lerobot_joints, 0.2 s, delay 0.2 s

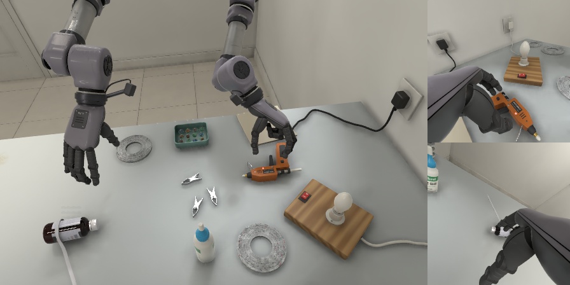R joints 31 -9 41 164 36 -168, 621 -56 879, 0 -1 -100, 100 -1 0, 96, tips 15 -12 123, 26 105 124, 5 106 125, -16 106 122, -40 102 103. L joints 4 -5 52 -60 -52 141, 456 324 816, 44 4 -90, 9 -100 0, 60, tips 15 -9 125, 24 -85 126, 5 -84 125, -11 -40 66, -27 -37 60. Torso joints 655. Camera 959 326 1376, -65 -20 -73, -24 97 -5
{"right_j1.pos": 31.3, "right_j2.pos": -9.0, "right_j3.pos": 41.1, "right_j4.pos": 163.9, "right_j5.pos": 36.3, "right_j6.pos": -167.9, "right_grip.pos": 100, "right_thumb_x.pos": 15.0, "right_thumb_y.pos": -12.0, "right_thumb_z.pos": 123.1, "right_index_x.pos": 25.9, "right_index_y.pos": 105.4, "right_index_z.pos": 124.4, "right_middle_x.pos": 5.0, "right_middle_y.pos": 106.3, "right_middle_z.pos": 125.3, "right_ring_x.pos": -16.1, "right_ring_y.pos": 106.2, "right_ring_z.pos": 121.7, "right_little_x.pos": -39.7, "right_little_y.pos": 102.0, "right_little_z.pos": 103.2, "left_j1.pos": 4.3, "left_j2.pos": -4.7, "left_j3.pos": 52.3, "left_j4.pos": -60.3, "left_j5.pos": -52.5, "left_j6.pos": 140.7, "left_grip.pos": 63, "left_thumb_x.pos": 15.1, "left_thumb_y.pos": -9.2, "left_thumb_z.pos": 124.7, "left_index_x.pos": 23.9, "left_index_y.pos": -84.8, "left_index_z.pos": 125.8, "left_middle_x.pos": 5.0, "left_middle_y.pos": -84.3, "left_middle_z.pos": 125.2, "left_ring_x.pos": -11.3, "left_ring_y.pos": -40.0, "left_ring_z.pos": 66.2, "left_little_x.pos": -27.0, "left_little_y.pos": -37.5, "left_little_z.pos": 59.6, "t1.pos": 654.7}

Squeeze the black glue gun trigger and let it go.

{"right_j1.pos": 31.3, "right_j2.pos": -8.9, "right_j3.pos": 41.0, "right_j4.pos": 163.9, "right_j5.pos": 36.3, "right_j6.pos": -167.8, "right_grip.pos": 100, "right_thumb_x.pos": 15.0, "right_thumb_y.pos": -12.0, "right_thumb_z.pos": 123.1, "right_index_x.pos": 25.9, "right_index_y.pos": 105.4, "right_index_z.pos": 124.4, "right_middle_x.pos": 5.0, "right_middle_y.pos": 106.3, "right_middle_z.pos": 125.3, "right_ring_x.pos": -16.1, "right_ring_y.pos": 106.2, "right_ring_z.pos": 121.8, "right_little_x.pos": -39.7, "right_little_y.pos": 102.0, "right_little_z.pos": 103.2, "left_j1.pos": 1.0, "left_j2.pos": -2.6, "left_j3.pos": 53.9, "left_j4.pos": -59.3, "left_j5.pos": -50.4, "left_j6.pos": 141.5, "left_grip.pos": 63, "left_thumb_x.pos": 15.2, "left_thumb_y.pos": -9.0, "left_thumb_z.pos": 124.7, "left_index_x.pos": 24.2, "left_index_y.pos": -84.6, "left_index_z.pos": 125.8, "left_middle_x.pos": 5.0, "left_middle_y.pos": -84.8, "left_middle_z.pos": 125.4, "left_ring_x.pos": -11.3, "left_ring_y.pos": -40.0, "left_ring_z.pos": 66.4, "left_little_x.pos": -27.0, "left_little_y.pos": -37.5, "left_little_z.pos": 59.5, "t1.pos": 654.6}
